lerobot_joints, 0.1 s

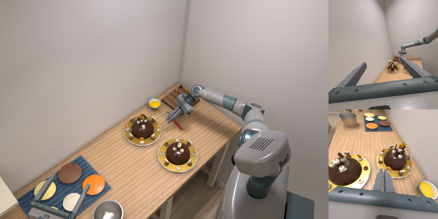R joints -5 59 6 81 -77 65 -72, 531 -563 1002, 48 54 -70, 75 -66 0, 5. L joints 44 28 -13 86 -68 78 -59, 684 133 1337, 11 -99 -7, -99 -10 -8, 128. Torso joints 931. Base. Camera 207 482 2342, 21 -63 -75, -93 -37 5
{"right_j1.pos": -5.3, "right_j2.pos": 59.3, "right_j3.pos": 6.0, "right_j4.pos": 80.9, "right_j5.pos": -77.2, "right_j6.pos": 65.0, "right_j7.pos": -71.5, "right_grip.pos": 4, "left_j1.pos": 44.2, "left_j2.pos": 27.7, "left_j3.pos": -13.4, "left_j4.pos": 85.7, "left_j5.pos": -67.8, "left_j6.pos": 77.5, "left_j7.pos": -59.2, "left_grip.pos": 100, "t1.pos": 931.4, "forward.pos": 0.0, "left.pos": 0.0, "turn_left.pos": 0.0}

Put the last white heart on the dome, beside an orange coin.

{"right_j1.pos": -2.2, "right_j2.pos": 57.0, "right_j3.pos": 1.5, "right_j4.pos": 82.5, "right_j5.pos": -77.4, "right_j6.pos": 71.0, "right_j7.pos": -78.3, "right_grip.pos": 5, "left_j1.pos": 44.1, "left_j2.pos": 27.7, "left_j3.pos": -13.4, "left_j4.pos": 85.6, "left_j5.pos": -67.8, "left_j6.pos": 77.5, "left_j7.pos": -59.3, "left_grip.pos": 100, "t1.pos": 932.4, "forward.pos": 0.0, "left.pos": 0.0, "turn_left.pos": 0.0}
